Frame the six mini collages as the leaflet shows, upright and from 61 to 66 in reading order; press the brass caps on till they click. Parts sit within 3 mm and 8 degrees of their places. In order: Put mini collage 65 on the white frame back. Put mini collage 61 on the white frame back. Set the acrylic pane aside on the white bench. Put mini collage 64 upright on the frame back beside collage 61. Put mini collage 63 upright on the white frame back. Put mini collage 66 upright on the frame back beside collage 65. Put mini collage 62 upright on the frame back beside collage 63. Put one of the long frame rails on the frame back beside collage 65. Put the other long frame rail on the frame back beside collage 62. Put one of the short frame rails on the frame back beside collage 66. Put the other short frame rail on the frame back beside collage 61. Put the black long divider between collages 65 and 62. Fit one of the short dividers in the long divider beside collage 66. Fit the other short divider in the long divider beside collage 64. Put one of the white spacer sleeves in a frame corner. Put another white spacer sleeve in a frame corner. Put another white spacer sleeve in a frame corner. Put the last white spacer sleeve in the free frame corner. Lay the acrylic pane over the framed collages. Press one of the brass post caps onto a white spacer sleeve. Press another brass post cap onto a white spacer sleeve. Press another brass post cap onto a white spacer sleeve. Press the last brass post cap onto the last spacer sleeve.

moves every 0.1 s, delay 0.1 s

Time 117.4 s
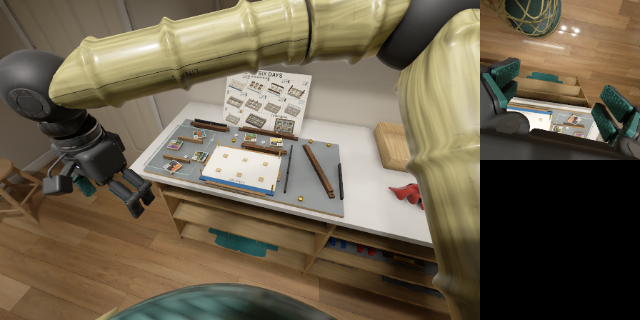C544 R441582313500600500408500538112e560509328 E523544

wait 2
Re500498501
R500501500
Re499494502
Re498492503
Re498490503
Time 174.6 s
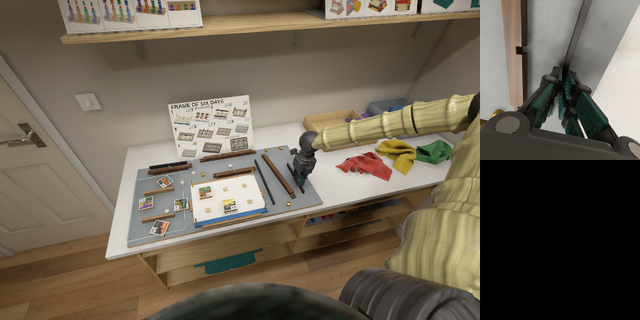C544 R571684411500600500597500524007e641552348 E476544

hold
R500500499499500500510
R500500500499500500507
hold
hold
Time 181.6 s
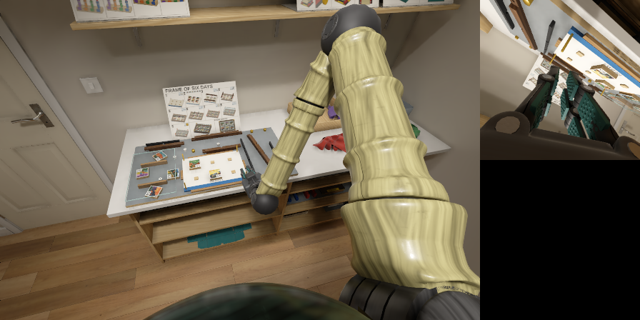C544 R506660399478537590415538464015e547527379 E476544

R477499495519490471500
R479499495518492473500
R487499497511496483500
hold
R501500500501501499500
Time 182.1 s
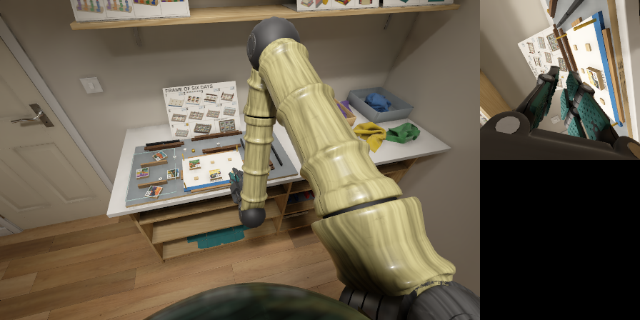C544 R497659397477521595445578469015e519532377 E476544

R502500500
R498500500501500498500
R489499498507498488500
R480499496514496477500e445514486
R474499494518496471500e435517481
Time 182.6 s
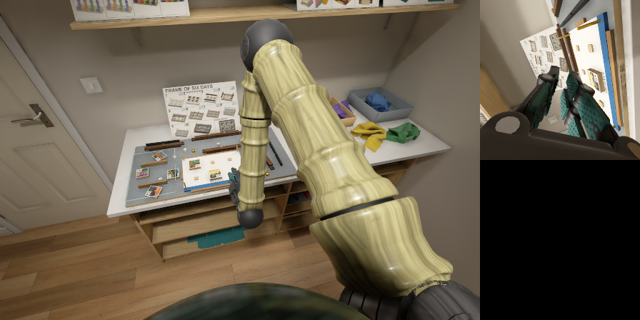C544 R494659397477517596455586474015e506534374 E476544

R471499494518497471500e435519476
R467499493516498475500e441516474
R462499491513499480500e449511474
R453500489508500488500e462506478
R445500488e472500481
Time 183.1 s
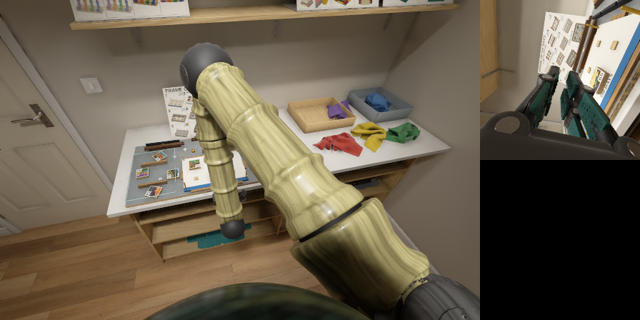C544 R474659392476500597500600500015e478541361 E476544

R442500488e476496482
R442499487e478498482
R442499487e481499484
R442500487e494505497
R443500488e496508499
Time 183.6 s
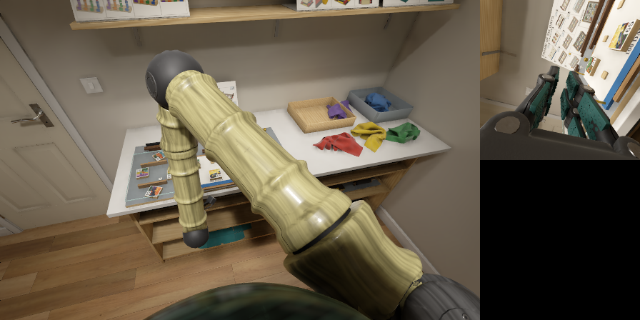C544 R446659386477500597500600501015e468541354 E476544

R443501489e491509495
R442501487e494515499
R442499487e492514497
R443501488e495518500
R443504488e492524498
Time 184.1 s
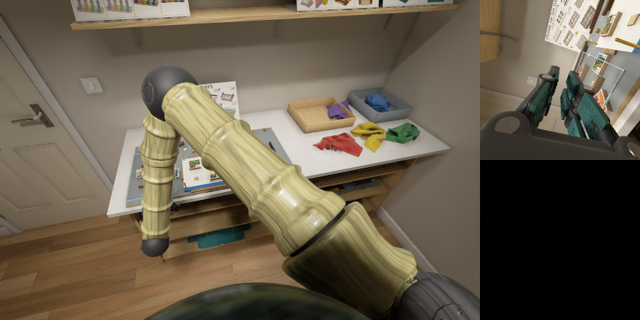C544 R415659380478500597500600500015e464550352 E476544

R446512488e491533498
R450521489e492543499
R466530492e501549505
R483534496
R495529499
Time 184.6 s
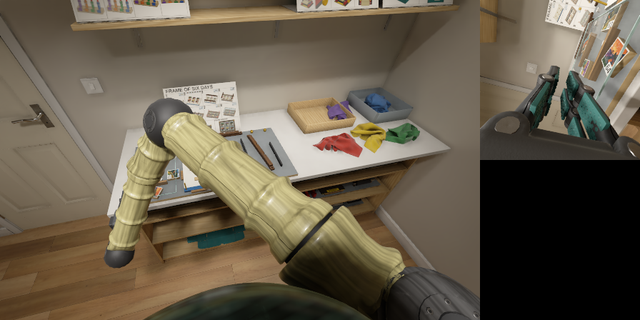C544 R391670374478500598500600500015e462570352 E476544

R498517499e503519502
R500510499e505512504
hold
hold
hold
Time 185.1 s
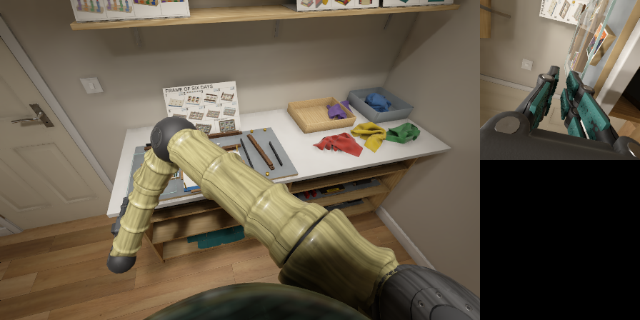C544 R390676374477500597500600500015e462576352 E476544

hold
hold
R501500501
R502500500
hold
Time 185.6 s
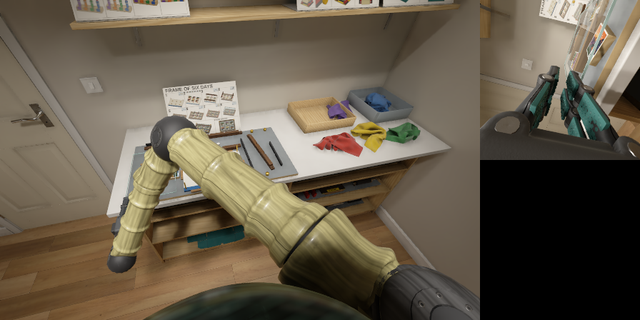C544 R390676374477500597500600500015e462576352 E476544

hold
hold
R500503502496500499503
R501507503492500498500
R502508503490500497500
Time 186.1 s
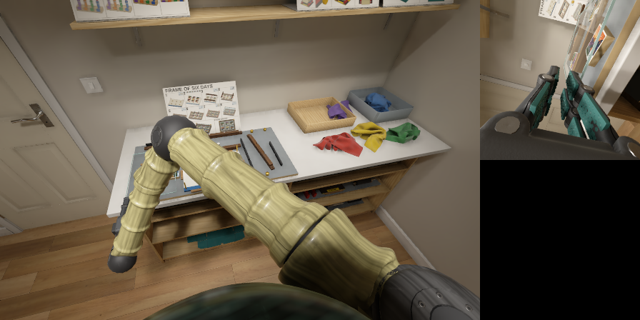C544 R391677375477504597501600496017e463575354 E476544

R501508503488500497500
R501508504487500497500
R501508503487500497500
R502509504488500497500e515495512
R501508505489499498500e515497513
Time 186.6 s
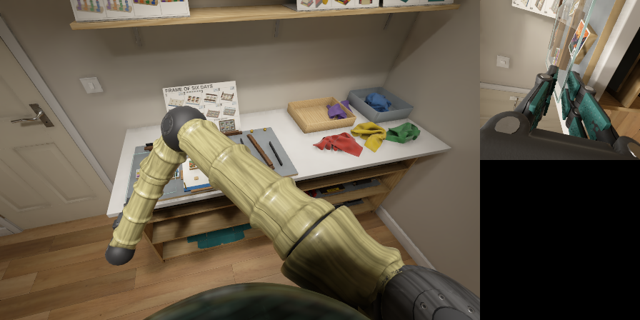C544 R391681377478526594506597475018e470572359 E476544

R499506510493499499500
R497503515
R496501516499500500500
R497500513
R499500507
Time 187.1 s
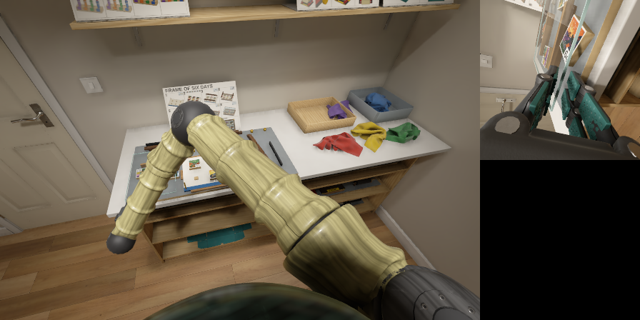C544 R390684383478534591508594467018e473571362 E476544

hold
hold
R500499500500500500482
hold
R500500500
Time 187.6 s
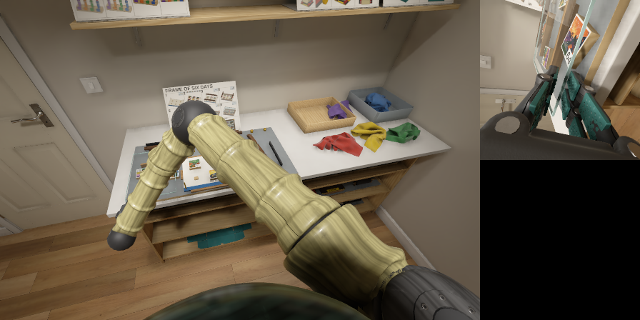C544 R390684384478534591508594467008e473571362 E476544

hold
hold
hold
R501500494
R503500489
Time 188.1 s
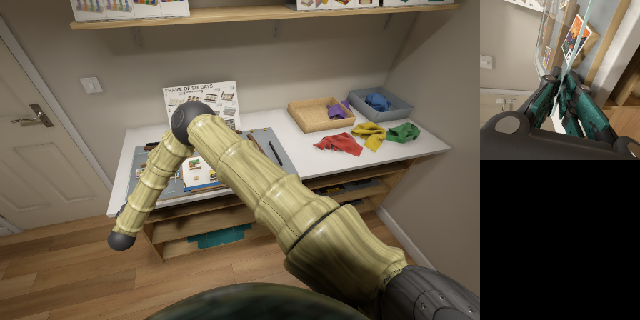C544 R390684383478533592508594468008e473571361 E476544

R503500487e500500500
R502500489e501500502
R502500494e501500502
Re501499502
hold
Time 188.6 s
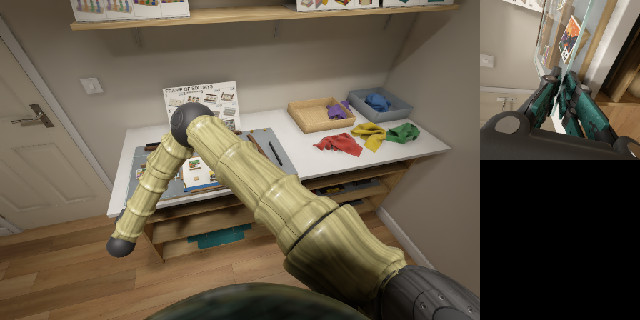C544 R391684379478533592508594468008e472572361 E476544

hold
R500500499499500499510
hold
hold
hold
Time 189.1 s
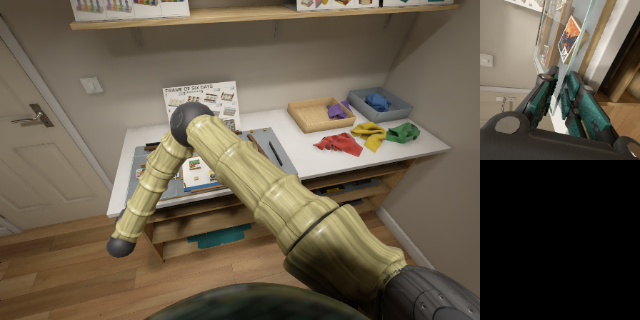C544 R391684379478534591508594467018e472572361 E476544

hold
R501500497
R502500492
R502500488
R503498486500501500495
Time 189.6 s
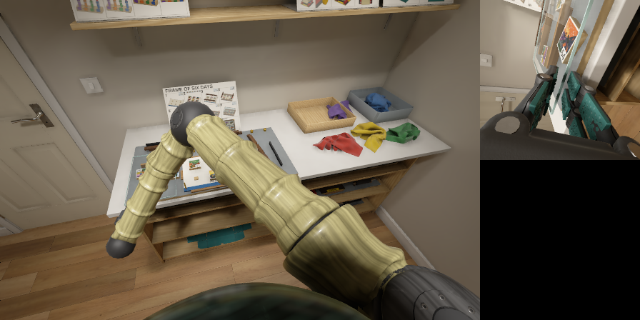C544 R392684377478534591509594467018e472572361 E476544

R502491490
R501484496502500501500e500491500
R500484500512500503500e492501494
R500489499521500505500
R499493497523500505500
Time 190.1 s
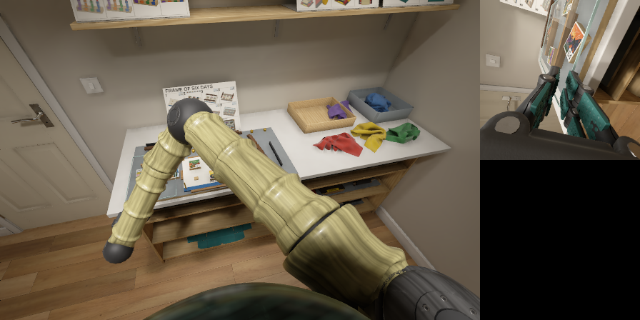C544 R392679374477523595506597477013e467572358 E476544

R500492496520500504500
R502493493512500503500
R503496491
hold
R500500498
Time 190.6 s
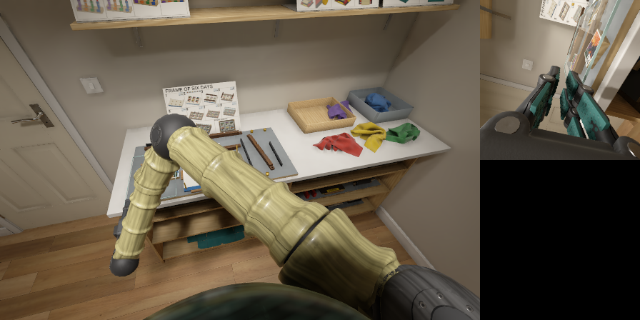C544 R393676371476500597500600500013e461575352 E476544

hold
hold
R500507500
R499515501
R499521501e501519499
